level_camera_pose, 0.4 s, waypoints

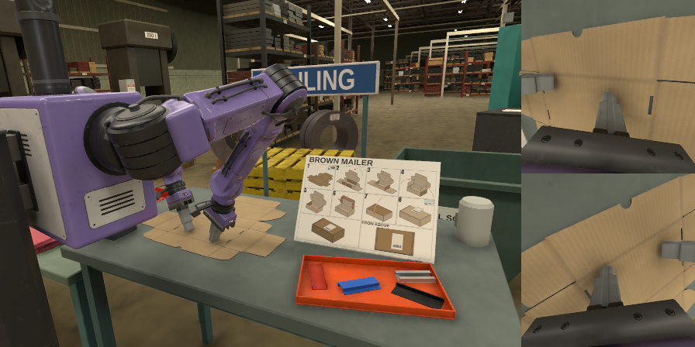R -165 459 938, -28 91 29, -66 -41 64, 0. L -262 460 1025, 29 91 -28, -66 41 64, 0. Base. Camera 476, -1 27 96, 100 4 0
R459615484472591529434459564000 L434615506529591472434541564000 B500500500

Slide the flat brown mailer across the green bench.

R458616483472592529436460565000 L435616506529591471436541565000
